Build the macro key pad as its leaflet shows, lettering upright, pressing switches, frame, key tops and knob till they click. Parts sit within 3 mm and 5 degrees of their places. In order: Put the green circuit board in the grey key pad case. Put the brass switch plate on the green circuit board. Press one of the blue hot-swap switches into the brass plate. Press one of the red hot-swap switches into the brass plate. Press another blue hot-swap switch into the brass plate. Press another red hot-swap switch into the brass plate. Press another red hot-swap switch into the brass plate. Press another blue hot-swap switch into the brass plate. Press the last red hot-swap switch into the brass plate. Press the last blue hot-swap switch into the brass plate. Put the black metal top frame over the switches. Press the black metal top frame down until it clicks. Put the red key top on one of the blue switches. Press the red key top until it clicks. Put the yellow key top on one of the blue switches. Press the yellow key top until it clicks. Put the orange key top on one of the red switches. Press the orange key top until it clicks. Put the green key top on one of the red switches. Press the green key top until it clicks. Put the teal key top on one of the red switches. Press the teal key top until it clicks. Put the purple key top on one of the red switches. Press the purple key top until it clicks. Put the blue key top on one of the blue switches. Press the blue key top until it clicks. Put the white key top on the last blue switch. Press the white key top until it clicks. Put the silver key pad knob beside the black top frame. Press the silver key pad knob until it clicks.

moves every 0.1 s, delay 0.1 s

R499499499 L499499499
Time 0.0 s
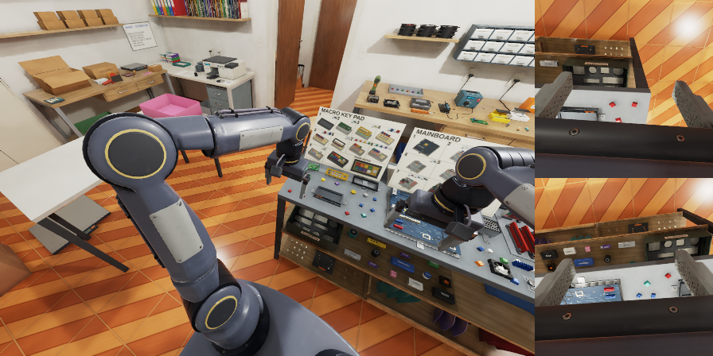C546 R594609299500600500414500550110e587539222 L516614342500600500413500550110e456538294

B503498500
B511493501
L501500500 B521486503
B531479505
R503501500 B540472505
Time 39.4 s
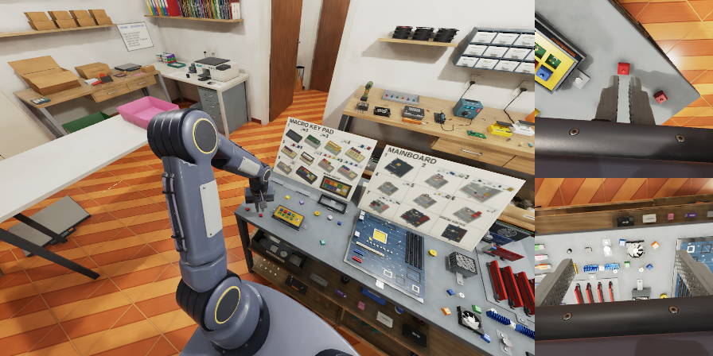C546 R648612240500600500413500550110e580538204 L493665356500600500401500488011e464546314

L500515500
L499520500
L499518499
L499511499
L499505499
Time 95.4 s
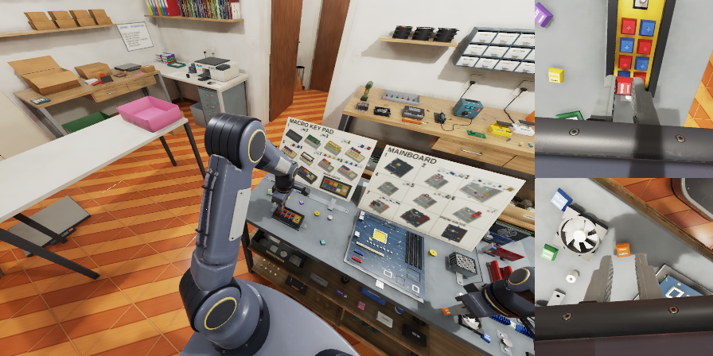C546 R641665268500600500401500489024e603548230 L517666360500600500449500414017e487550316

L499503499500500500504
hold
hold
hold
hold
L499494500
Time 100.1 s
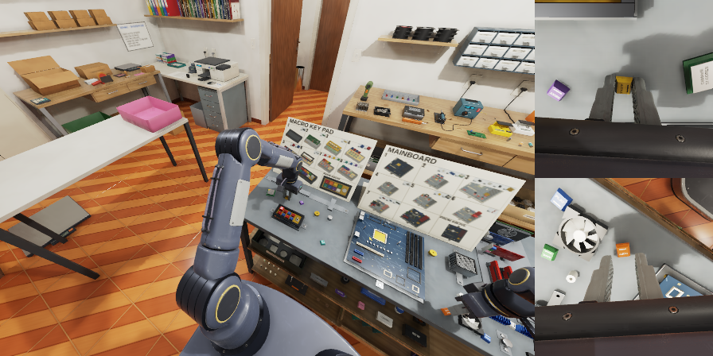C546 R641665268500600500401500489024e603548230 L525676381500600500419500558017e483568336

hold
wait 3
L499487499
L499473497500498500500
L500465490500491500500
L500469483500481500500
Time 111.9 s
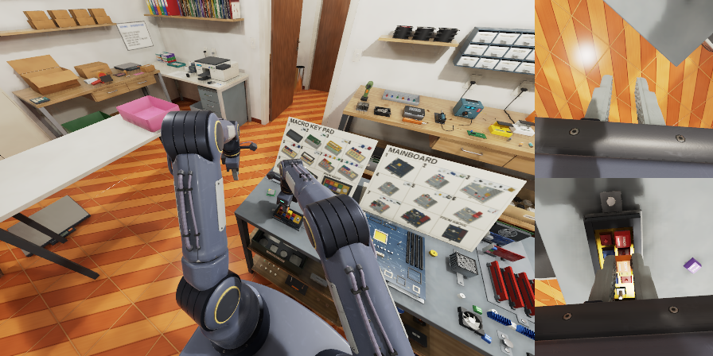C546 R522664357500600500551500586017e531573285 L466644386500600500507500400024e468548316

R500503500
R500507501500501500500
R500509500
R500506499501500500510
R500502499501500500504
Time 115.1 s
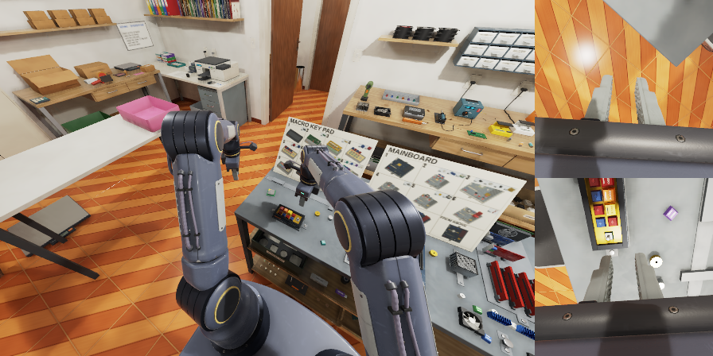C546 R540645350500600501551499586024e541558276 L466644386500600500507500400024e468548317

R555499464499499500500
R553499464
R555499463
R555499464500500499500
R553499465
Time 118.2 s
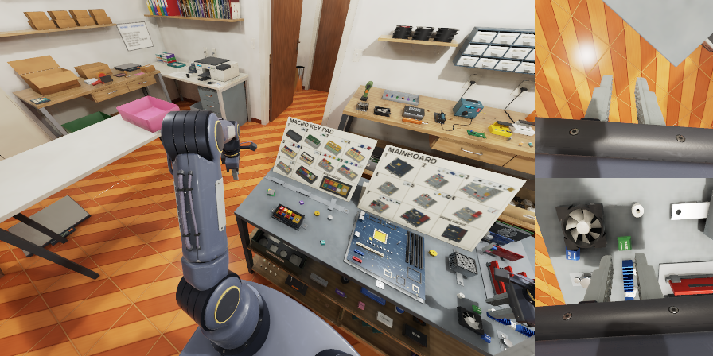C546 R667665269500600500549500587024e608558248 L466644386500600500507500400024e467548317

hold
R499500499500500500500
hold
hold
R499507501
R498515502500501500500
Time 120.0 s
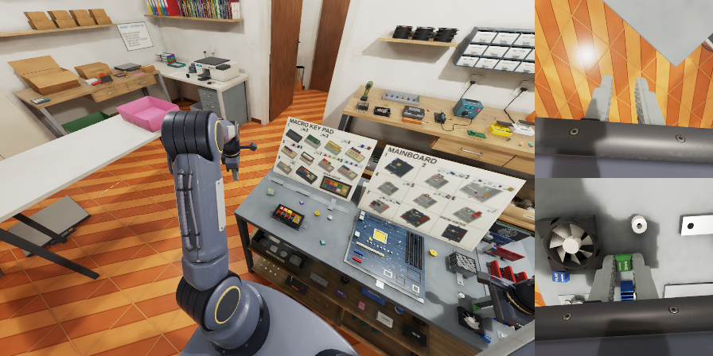C546 R667675270500600500549500587018e612563252 L466644386500600500507500400024e467548317

hold
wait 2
R500486499
R499470499
R496455501
R491450504
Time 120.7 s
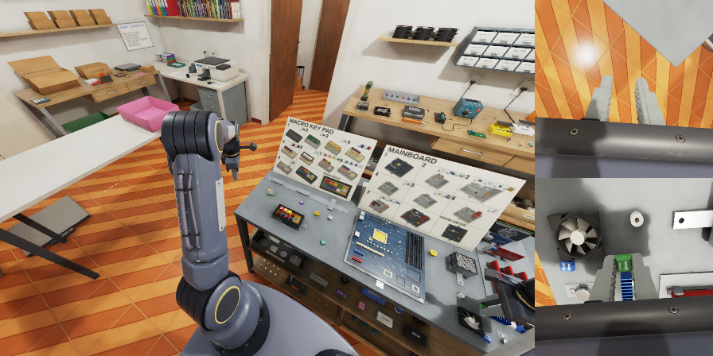C546 R666667270500600500549500587017e610560250 L466644386500600500507500400024e467548317

R481451511
R470459517
R457470525
R448483530
R443492534e471487504
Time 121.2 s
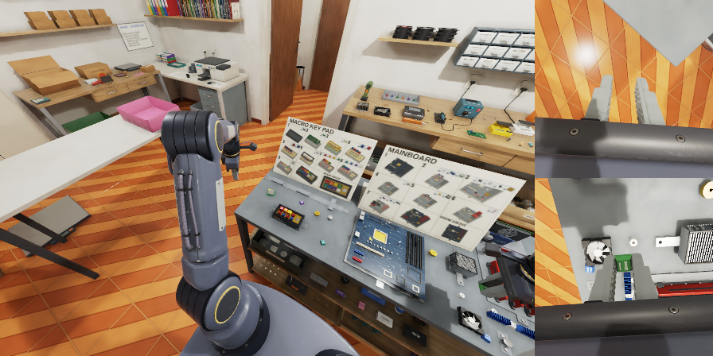C546 R651646280500600500549500587017e596547244 L466644386500600500507500400024e467548317

R443498534e473490507
R442500534e475493508
R443500533e477495509
R443499533 L500499499
R443499533500501500500
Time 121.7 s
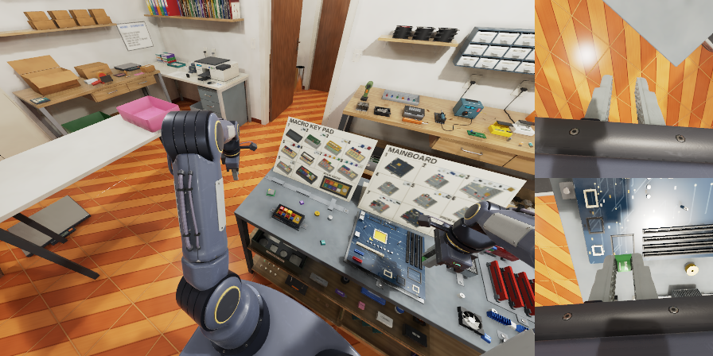C546 R620645298500600500549500587017e581542247 L466644386500600500507500400024e467548317

R443500533
R442500534
R444499533501500501500
R444499533
R443499533
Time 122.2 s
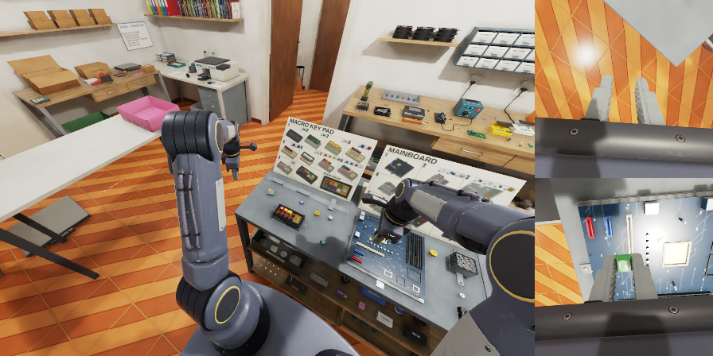C546 R590645316500600500550500587017e568542255 L466644386500600500507500400024e467548317

R443500533
R442500534500501500500
R443500534
R444499533
R445500533501500501500
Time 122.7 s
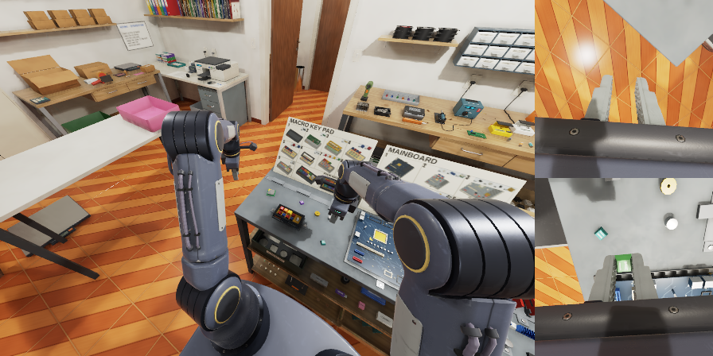C546 R559645335501600499551500586017e552548265 L466644386500600500507500400024e467548317

R444504533
R446511531
R457525524
R472537516
R486538509
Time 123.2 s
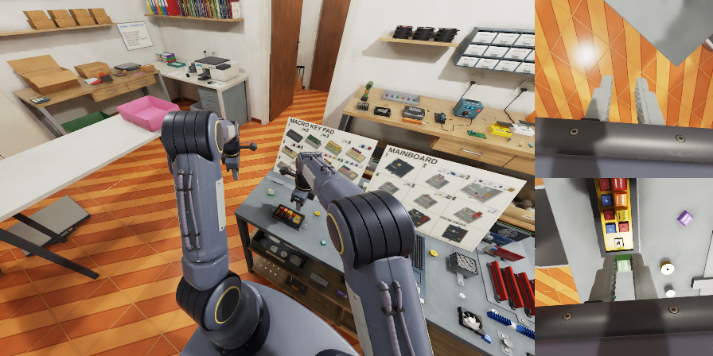C546 R532653350500600499551500586017e538561278 L466644386500600500507500400024e468548317

R496531503
R500517499
hold
hold
R501499499
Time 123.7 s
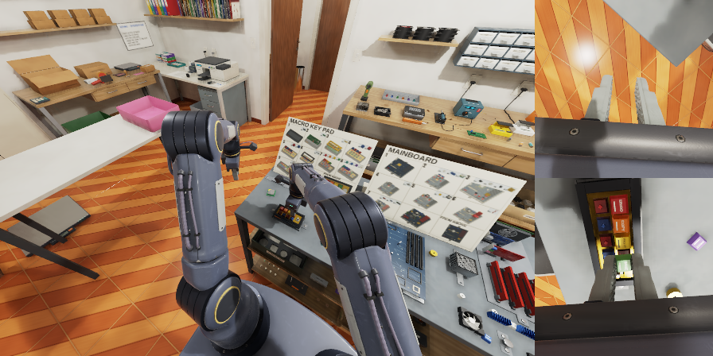C546 R530664352500600500551500586017e535568283 L466644386500600500507500400024e468548316

hold
hold
hold
R501499498
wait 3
R501504499
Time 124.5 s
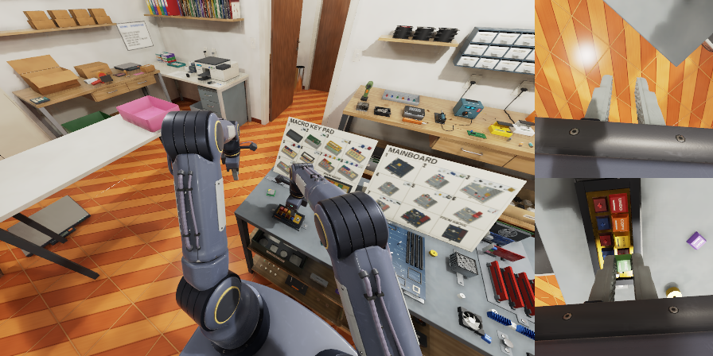C546 R530664352500600500551500586017e535568283 L466644386500600500507500400024e468548317

R501507499500501500500
R500508499
R500505499500500500510
R500503498500500500504
hold
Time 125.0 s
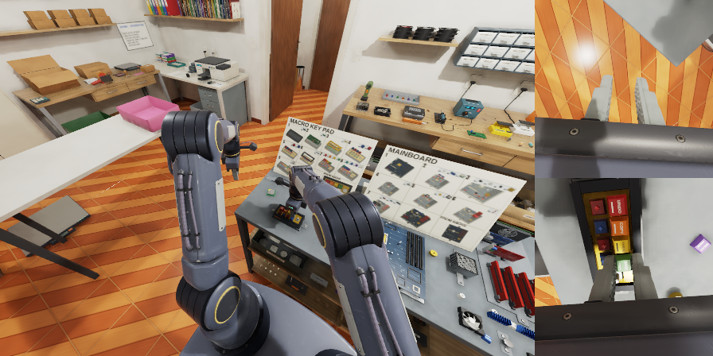C546 R530667352500600500551500586018e535569284 L466644386500600500507500400024e468548316

hold
hold
R501499499
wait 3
R500494499
R501489500
R504491505
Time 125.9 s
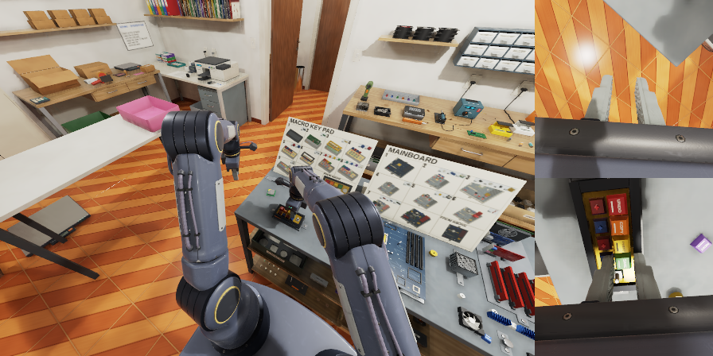C546 R530667352500600500552500586021e535569284 L466644386500600500507500400024e468548316

R506497510
R505504508
R502508502
R500509499
R500510498
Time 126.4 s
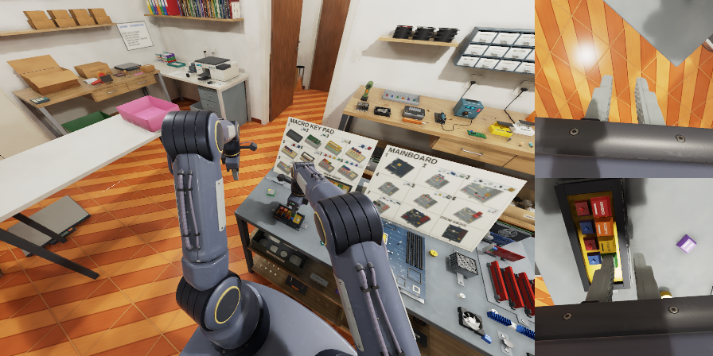C546 R532666356500600500552500586021e536571286 L466644386500600500507500400024e467548316

R500511498
hold
hold
R500496498 L511500492
R501481497 L524500483
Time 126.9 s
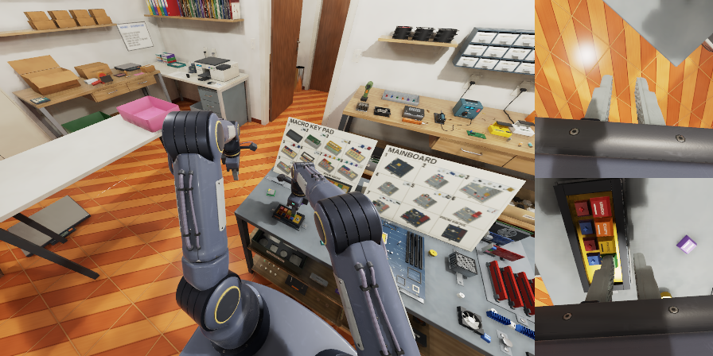C546 R532666356500600499551501586021e536572287 L467644386500600500507500400024e468548317

R507462493 L537500473
R515452486501500500503 L546500465
R527458477501501500500 L551501462
R539470468500502500500 L552502462
R546484462500502500500 L552503463
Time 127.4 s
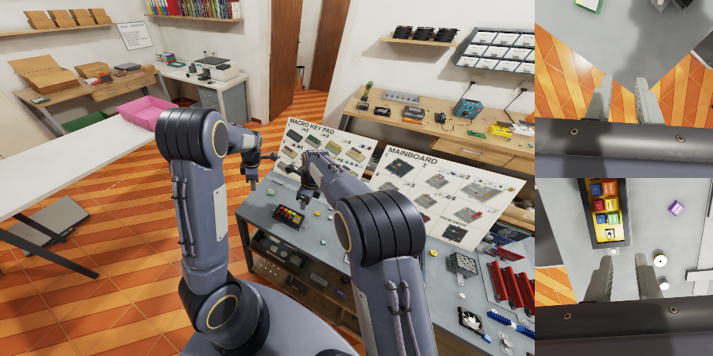C546 R541648349500600500552500585024e540560278 L489646371500600500507500400024e472543308

R551494458500503500500 L553503462
R552499457500503500500 L553502462
R552499458500503500500 L552502463
R550499458 L551502463e520499492
R552499457499502499500 L553503462e523501492
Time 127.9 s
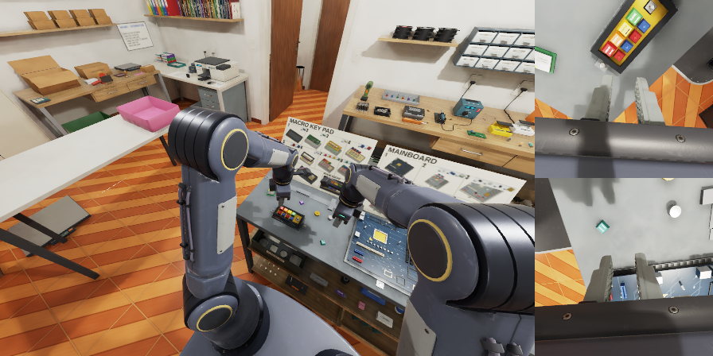C546 R568645327500600501556499583024e554546263 L517647351500600500507500400024e480540301

R550499458499503499500 L551503463
R551500457 L552503463
R550500458500502500500 L551504463
R551499459500503500500 L549508465
R552499458500503500500 L543521470
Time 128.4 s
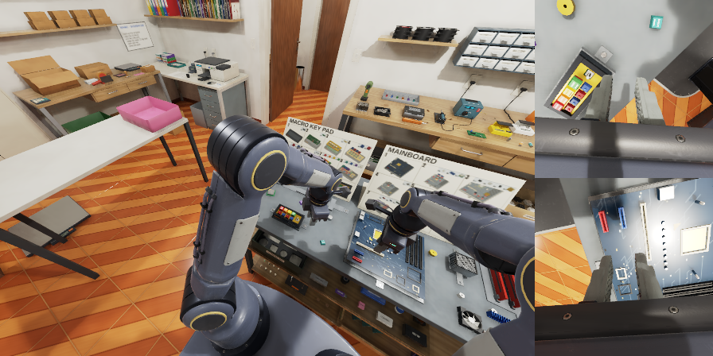C546 R595645305500600501560500580024e567540249 L545650332500600500507500400024e495542295

R550499458500502499500 L530532478
R549500459499502499500 L516533487
R550499459499503500500 L506527494
R550499459 L500516499
R551499457500503499500
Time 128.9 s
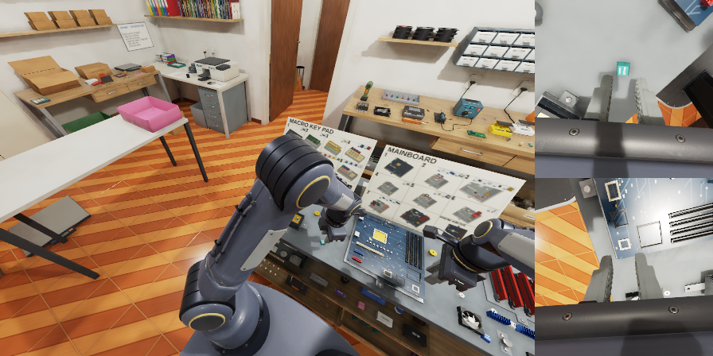C546 R623645283499600500564500577024e579539238 L557665324500600500507500400024e511549294

R549499458500503499500
R550500459
R549506460500502500500
R546514462500503499500
R536527470
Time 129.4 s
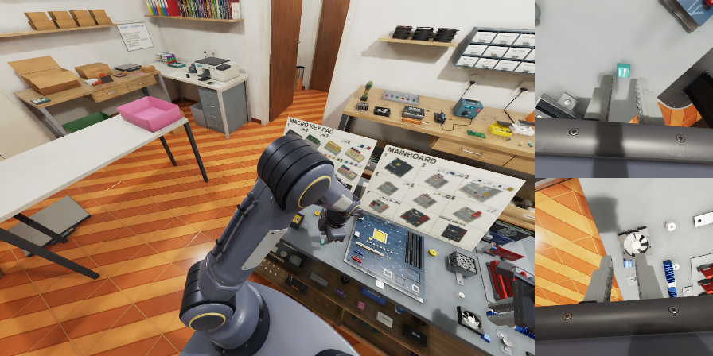C546 R650647261499600501567500574024e590542235 L556665324500600500507500400024e511549294

R523537480500501499500
R511538490
R503530496
R500516499
R499504500
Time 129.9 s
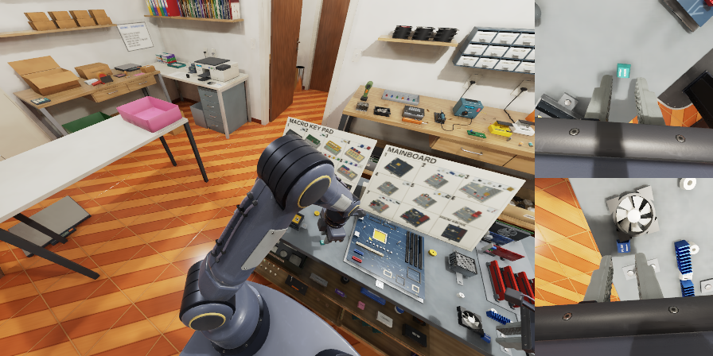C546 R659664254500600500568500573024e603551242 L556665324500600500507500400024e511549294

hold
hold
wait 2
R497499501
hold
hold
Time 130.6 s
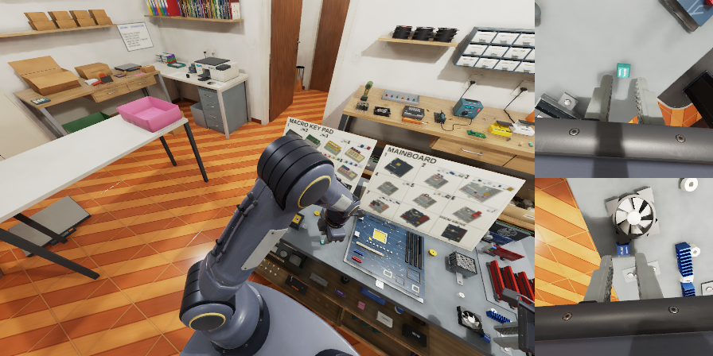C546 R659665254500600501568499573024e603552242 L556665324500600500507500400024e511549294

hold
L499507500
L499515500
L499520500
L498519499
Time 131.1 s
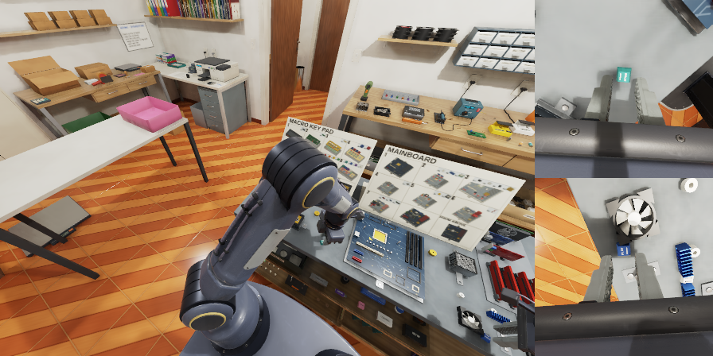C546 R659665254500600501568499573024e603552242 L556669324500600500507500400024e513551295

L498515499
L499511499
L499505500
hold
hold
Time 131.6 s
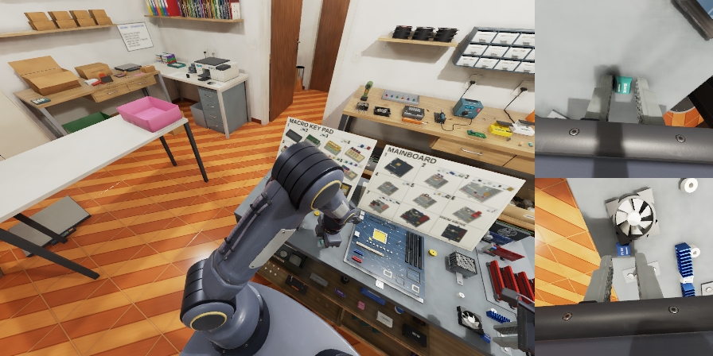C546 R659665254500600501568499573024e603552242 L556675324500600500507500400024e517554297

L499500500500500500476
hold
hold
hold
L499501499
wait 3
L499486500
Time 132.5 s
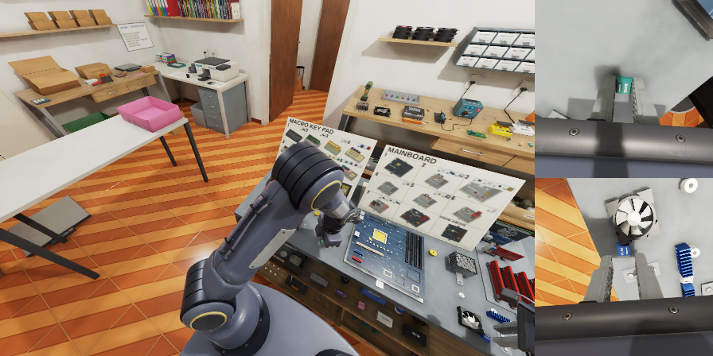C546 R659665254500600501568499573024e603552242 L556675324500600500507500400017e517554297

L497472501500501500500
R498498499 L491463505500505500500
L485463509500513500500e469483504
L485472511500528500500
L486485510500541500500
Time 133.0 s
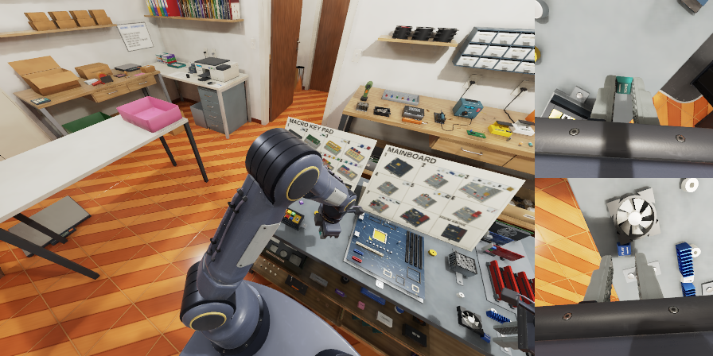C546 R659665254500600501568499573024e603551242 L553660327501600500492501400017e507547296

L486492510500548501500
R499499500 L484495511500549500500
L482497512499549500500
L481498513500548500500
L480499514500549500500
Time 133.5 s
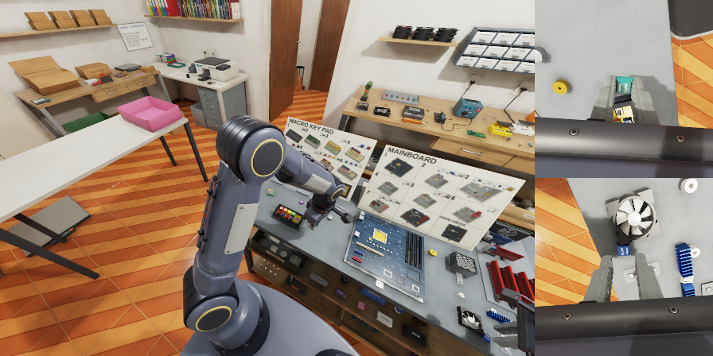C546 R659665254500600501568499573024e603552242 L545657333500600500418500443017e494545305

L481499514500549500500
L481499514500548500500
L480499514500549500500
L479500514500549500500
L480500514500549500500
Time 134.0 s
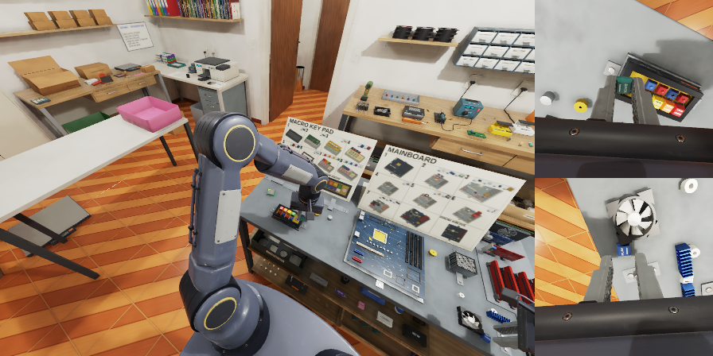C546 R659665254500600501568499573024e603552242 L535657341500600500404500529017e482547313

L480500514500549500500
L480499514500549500500
L480499514500549500500
L480499515501550500500
L481500514501549500500
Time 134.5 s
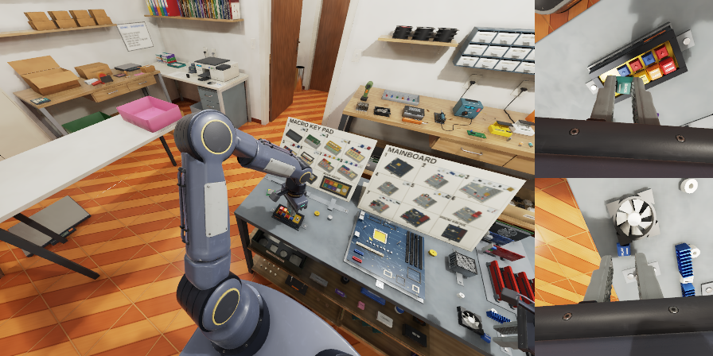C546 R659665254500600501568499573024e603552242 L524657348500600499464500593017e471549318

L481500513500549500500
L483503512500548500500
L485507511500546500500e484510511
L488515508500530500500
L492521505500511500500
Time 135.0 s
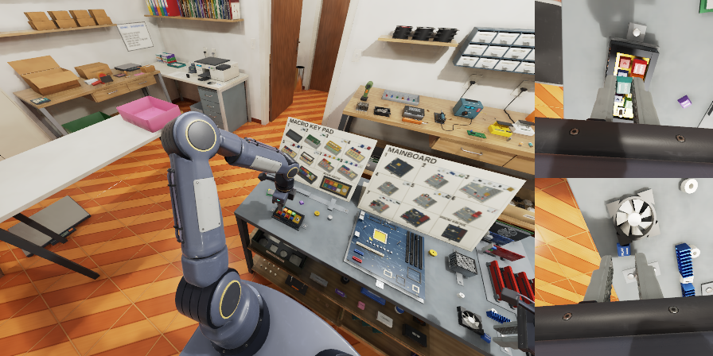C546 R659665254500600501568499573024e603551242 L516659355500600500548500588017e462553323

L496515501
L498505499501500500500
L499500499
hold
hold
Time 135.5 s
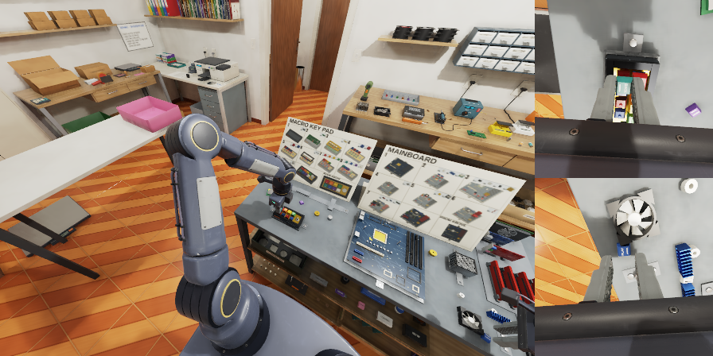C546 R659665254500600501568499573024e603551242 L514664356500600500551500586017e462555326

L500503499
L500505498500500500510
L500504498500499500504
hold
hold
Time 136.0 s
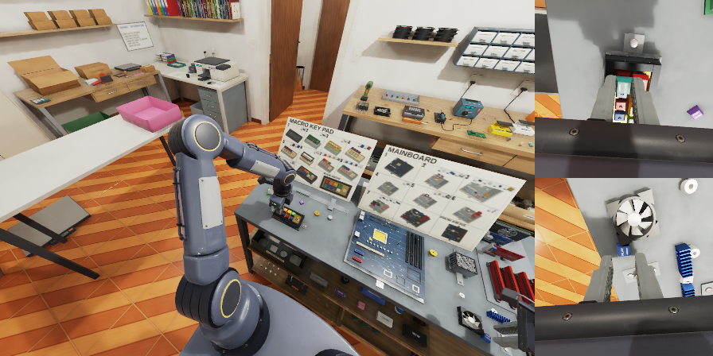C546 R659665254500600501568499573024e603551242 L515666356500600500550500586022e463556326

hold
hold
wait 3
L499497499
L499495498
L496496493
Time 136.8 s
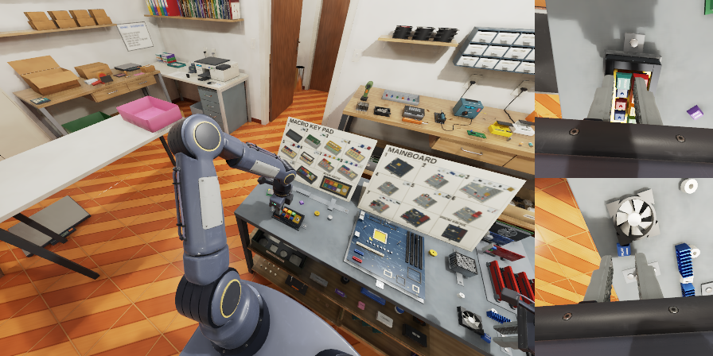C546 R659665254500600501568499573024e603551242 L515666356500600500550500586021e463556326

L492499488
L493504490
L497507496
L500509499
L500511500
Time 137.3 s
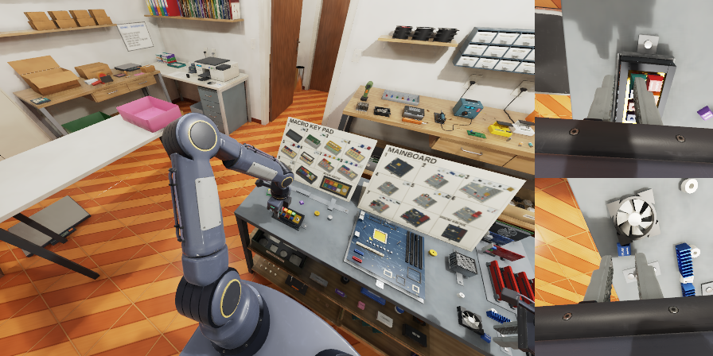C546 R659665254500600501568499573024e603551242 L513666352500600500550500586020e462554325

L499511500
hold
hold
hold
hold
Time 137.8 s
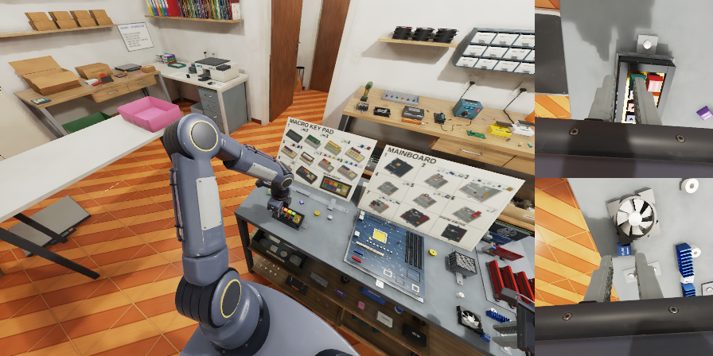C546 R659665254500600501568499573024e604552243 L513666353500600502550499586020e462555325

L500497500
L503484502498498500504
L517478512499486500500
R499498498500500500500 L530480521500474500500
L539490528500466500500
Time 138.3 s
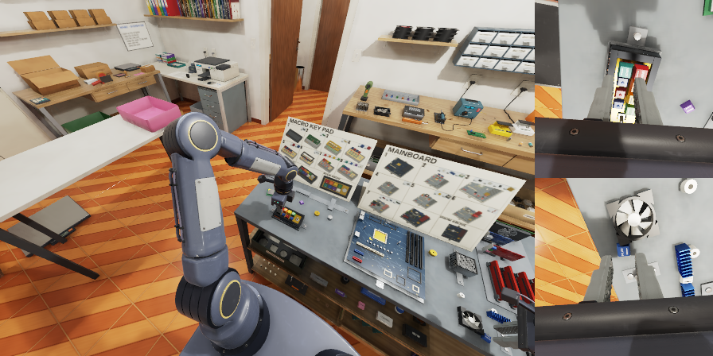C546 R659664254500600501568499573024e603552242 L518660356500600500538500593021e463554324

L542497530500464500500
L542501530500462500500
L540503529500463500500
L527512520501476500500
L513519509501490499500
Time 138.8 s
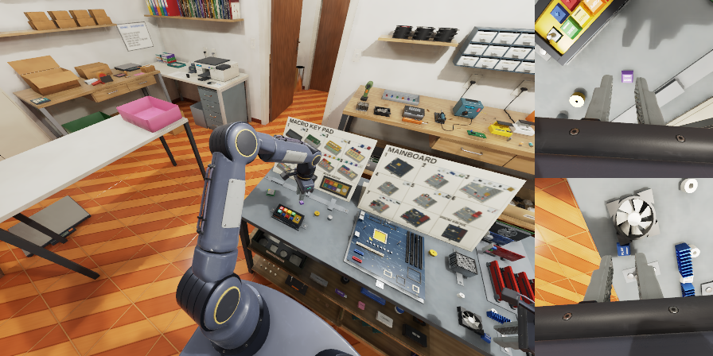C546 R659665254500600500568500573024e603551242 L539660372499600499474500597024e481562331

L503514502
hold
L499500499500500500500
hold
hold
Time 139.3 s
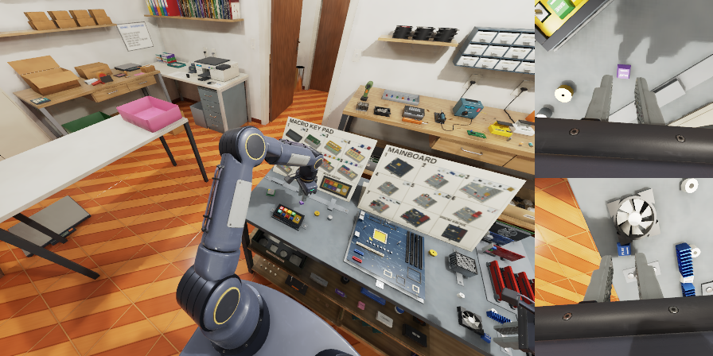C546 R659665254500600500568500573024e603551242 L541665373500600500469500595024e486566334

L499507500
L499515499
L498520499
L499519500
L499515500
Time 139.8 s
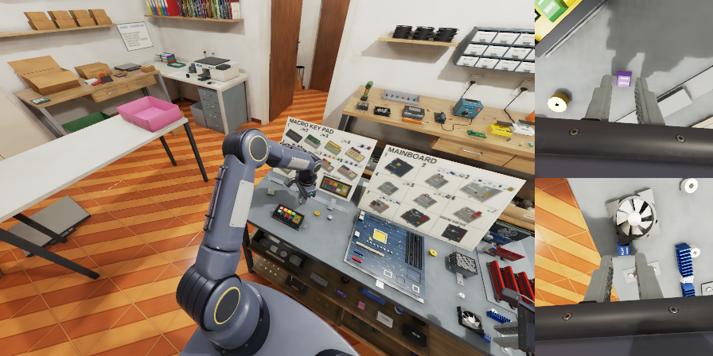C546 R659665254500600500568500573024e603551242 L541671373500600500469500595024e487568335

L499511500
hold
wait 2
L499500499500500500476
hold
hold
